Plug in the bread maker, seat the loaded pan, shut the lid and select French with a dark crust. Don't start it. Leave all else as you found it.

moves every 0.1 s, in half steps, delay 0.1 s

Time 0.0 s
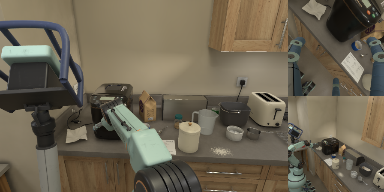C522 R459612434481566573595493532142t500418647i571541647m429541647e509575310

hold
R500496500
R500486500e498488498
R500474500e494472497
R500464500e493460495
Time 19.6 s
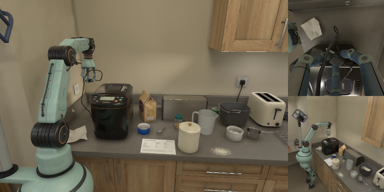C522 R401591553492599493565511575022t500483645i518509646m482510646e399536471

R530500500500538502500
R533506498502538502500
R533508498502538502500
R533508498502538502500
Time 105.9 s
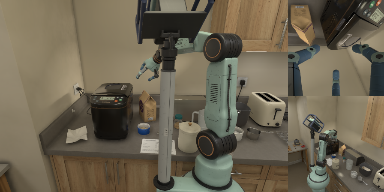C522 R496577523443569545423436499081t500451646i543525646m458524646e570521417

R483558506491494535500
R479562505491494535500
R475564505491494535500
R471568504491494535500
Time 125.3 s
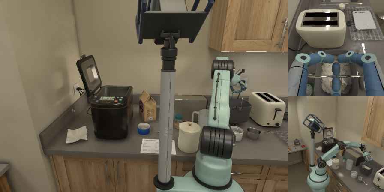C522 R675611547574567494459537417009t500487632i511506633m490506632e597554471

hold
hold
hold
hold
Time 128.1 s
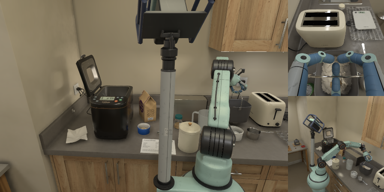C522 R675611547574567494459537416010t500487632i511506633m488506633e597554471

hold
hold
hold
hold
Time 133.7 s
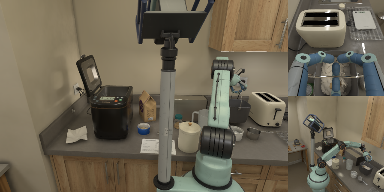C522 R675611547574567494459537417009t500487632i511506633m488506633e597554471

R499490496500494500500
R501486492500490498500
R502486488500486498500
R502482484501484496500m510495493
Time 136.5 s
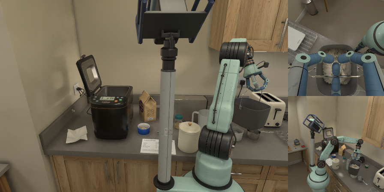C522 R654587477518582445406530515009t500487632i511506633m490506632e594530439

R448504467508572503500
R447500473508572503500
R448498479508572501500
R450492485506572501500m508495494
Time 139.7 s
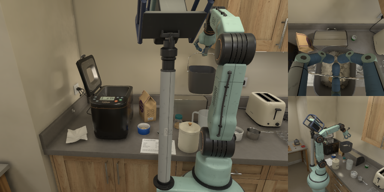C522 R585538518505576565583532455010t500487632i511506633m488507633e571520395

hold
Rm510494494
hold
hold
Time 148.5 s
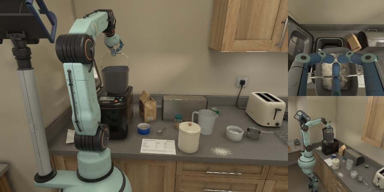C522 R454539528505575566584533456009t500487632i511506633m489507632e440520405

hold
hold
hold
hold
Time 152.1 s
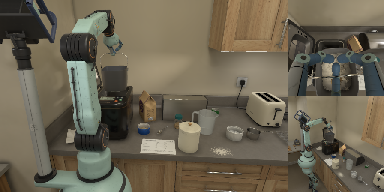C522 R451540536505575566584533456009t500487632i511506633m489507632e442520414

R481512554
R481520552496500501500
R484528546
R485538538
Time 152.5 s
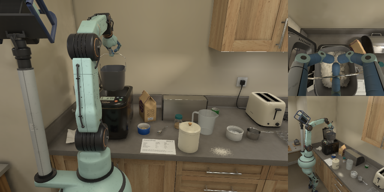C522 R447544548505576565583532455009t500487632i511506633m489506632e443521425

R486544528m509495493
R492550517
R495556509
R498560502
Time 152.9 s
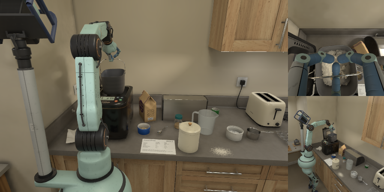C522 R445556555505576565583532455009t500487632i511506633m489506632e442521428

R498560500
R499554496
R501550496
R501544496
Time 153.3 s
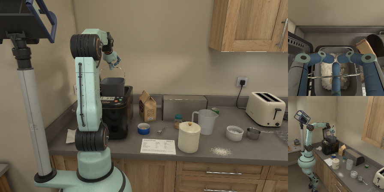C522 R445570556505576565583533455009t500487632i511506633m489506632e442521428

R501536496
R499526496m508495494
R499518496
R499512496
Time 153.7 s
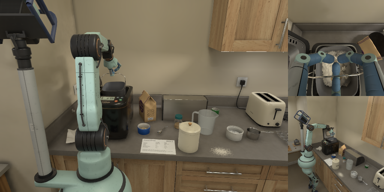C522 R445579556505576565583533455009t500487632i511506633m489506632e442521428

R501506496
R501502496
Rm508496494
hold
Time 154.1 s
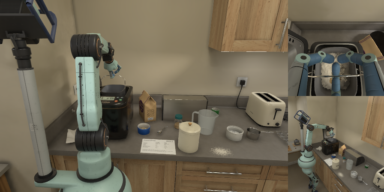C522 R445581556505576565583533455009t500487632i511506633m489506632e442521428

hold
hold
hold
hold
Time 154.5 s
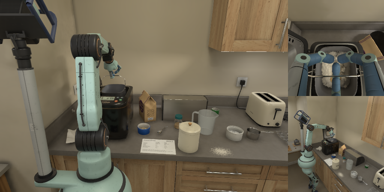C522 R445581556505576565583533455009t500487632i511506633m489507632e442521428

hold
hold
hold
hold
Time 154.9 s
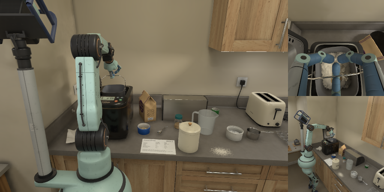C522 R445581556505576565583533455009t500487632i511506633m489507632e442521428

Rm508495494
hold
hold
hold
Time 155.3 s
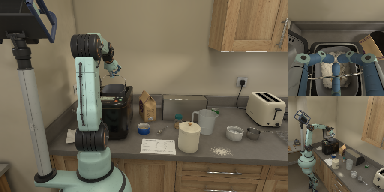C522 R445581556505576565583533455009t500487632i511506633m489506632e442521428

hold
hold
hold
hold
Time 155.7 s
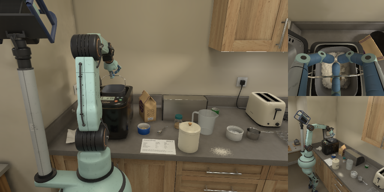C522 R445581556505576565583533455009t500487632i511506633m489506632e442521428

hold
hold
hold
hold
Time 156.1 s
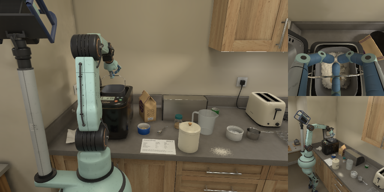C522 R445581556505576565583533455009t500487632i511506633m489506632e442521428

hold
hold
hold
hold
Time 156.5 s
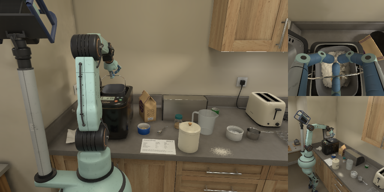C522 R445581556505576565583533455009t500487632i511506633m489506632e442521428

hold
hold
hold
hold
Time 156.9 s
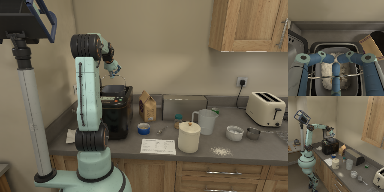C522 R445581556505576565583533455009t500487632i511506633m489506632e442521428

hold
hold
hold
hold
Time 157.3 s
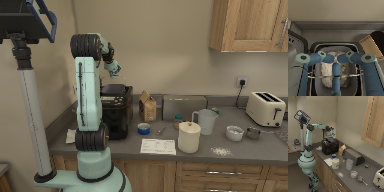C522 R445581556505576565583533455009t500487632i511506633m489506632e442521428

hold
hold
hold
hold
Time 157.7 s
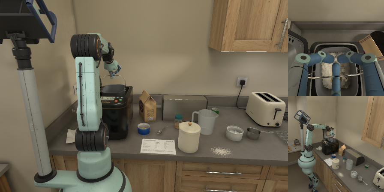C522 R445581556505576565583533455009t500487632i511506633m489506632e442521428

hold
R501496496
R501498496498502500500m508496495
R501500496
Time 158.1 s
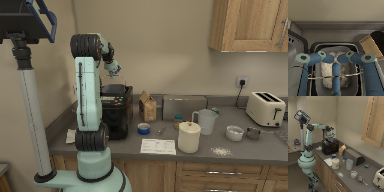C522 R445582556505576565583533455009t500487632i511506633m489506632e442521428

R501500496498502500500
R501502496496502501500
R501504496496504501500m508495494
R501506496
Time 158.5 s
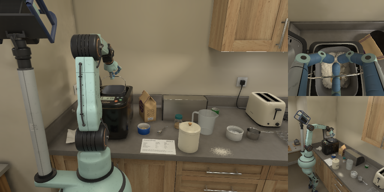C522 R445583556506576565582533454010t500487632i511506633m489507633e442521429

R501506496498502500500
R501504496
R501502496m509495493
R501504496
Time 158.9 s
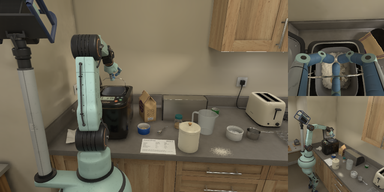C522 R445586556507576565582533453010t500487632i511506633m488507633e442521429

R501504496
R501502496
R501504496
R500504498
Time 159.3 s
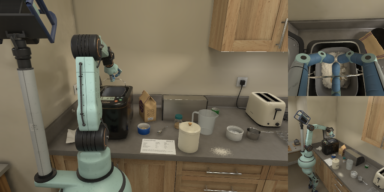C522 R445588556507576565582533453008t500487632i511506633m490505631e442522430

R500504498
R500504500m504498497
R500504500m503499498
R500504500m501500500
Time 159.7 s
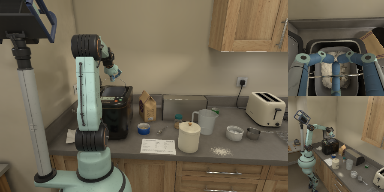C522 R445589555507576564582532452005t500487632i511506633m494503629e442522430

Rm500501501
R500502500m499501501
Rm499501502
Rm499501502
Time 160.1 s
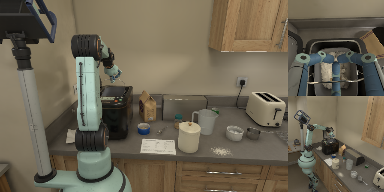C522 R445589555507576564582532452007t500487632i511506633m492505630e442522430

Rm499501502
Rm499501501
Rm499501500
Rm499500500
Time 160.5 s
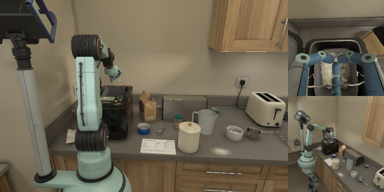C522 R445589555507576564582532452009t500487632i511506633m490506633e442522430

R499498494
R498496488
R496494485
R496492485
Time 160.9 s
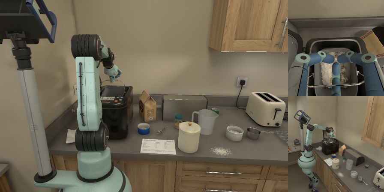C522 R445589554507576564582532452010t500487632i511506633m489507633e442521428

R498492488
R497490490
R499492492m502498499
R499492496
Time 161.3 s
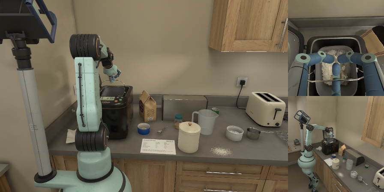C522 R444588552507576564582532452011t500487632i511506633m487508634e442521426

R501492496m504497497
hold
R500494498m505496496
Rm506496496
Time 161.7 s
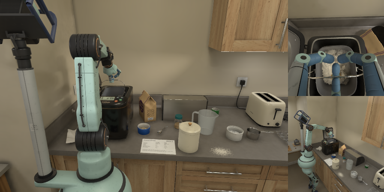C522 R445587551507576564582533452012t500487632i511506633m486508634e442521426

Rm507496495
hold
Rm508496495
Rm508496494
hold
R499494496m508495494
R499492496m509495494
hold
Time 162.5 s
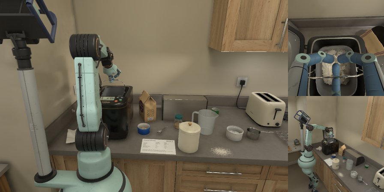C522 R444587551507576565582533453011t500487632i511506633m487507633e442521426

R501490496
hold
Rm510494494
R499494496m510494493
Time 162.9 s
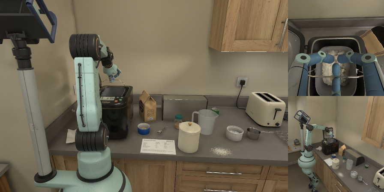C522 R445587551507576565582533453011t500487632i511506633m487508633e442521425

R498496498
R500498500m510494493
R502500500
R502500502
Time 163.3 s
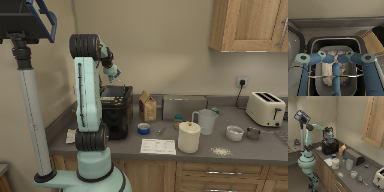C522 R445588552507576565582533453010t500487632i511506633m488507633e442521426

R501500504
R501500506
R501500506m509495493
R501502506
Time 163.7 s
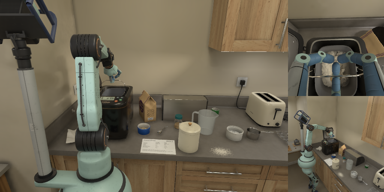C522 R445589554507576565582533453008t500487632i511506633m490506632e442521428

R501504506
R499504504m506496495
R500504502m504497497
Rm502497498
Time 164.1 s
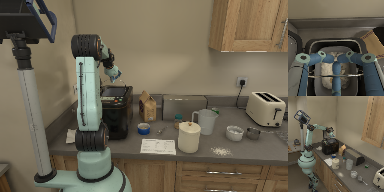C522 R445590555507576564582533453005t500487633i511506633m495504629e442522430

R498500500m500498499
Rm499498500
Rm498499501
Rm498500501
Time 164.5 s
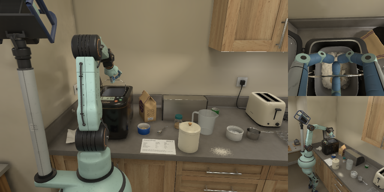C522 R445590555507576564582532452006t500487632i511506633m493504630e442522430

Rm498500501
Rm498501502
Rm498501502
Rm498501502
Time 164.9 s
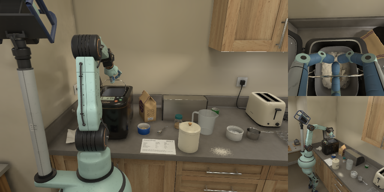C522 R445590555507576564582532452007t500487632i511506633m491504631e442522430

Rm498502501
hold
hold
R500502484494496501500
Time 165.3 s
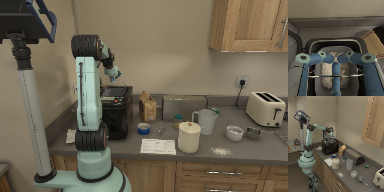C522 R445590555507577564582532452009t500487632i511506633m489506632e442522430

R499506466486494500500
R498510455480496501500
R498514453475498503500
R498520457473500502500
